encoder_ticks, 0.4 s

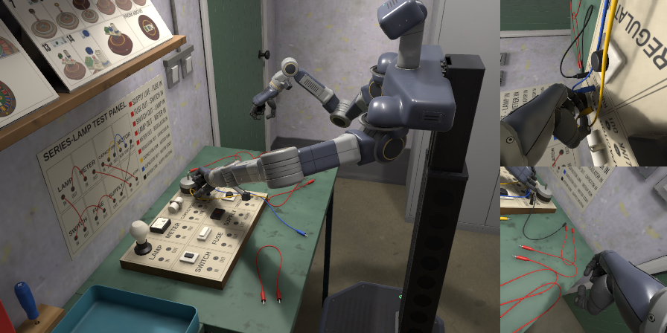R joints 44 55 -40 92 51 -94 -9, 552 -262 160, 0 0 -100, 91 42 0, 10, tips 17 29 106, 18 65 108, 6 43 74, -10 40 67, -21 39 60. L joints 40 89 -119 78 11 -10 24, 681 178 64, 75 24 -61, -30 95 0, 0, tips 17 -36 105, 19 -56 108, 7 -45 63, -10 -43 56, -22 -42 51. Torso joints 575. Base. Camera 80 1294 874, 29 -82 -50, -95 -30 -5
2552,2679,1594,3091,2625,980,1945,10,17,29,106,18,65,108,6,43,74,-10,40,67,-21,39,60,2498,3059,694,2935,2176,1935,2324,0,17,-36,105,19,-56,108,7,-45,63,-10,-43,56,-22,-42,51,575,0,0,2048

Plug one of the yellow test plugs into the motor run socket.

2551,2679,1594,3091,2625,980,1945,10,17,28,106,17,65,108,6,43,74,-10,40,67,-21,39,60,2508,3046,699,2944,2164,1929,2318,0,19,-50,98,22,-42,99,7,-45,62,-10,-43,56,-22,-42,51,575,0,0,2048
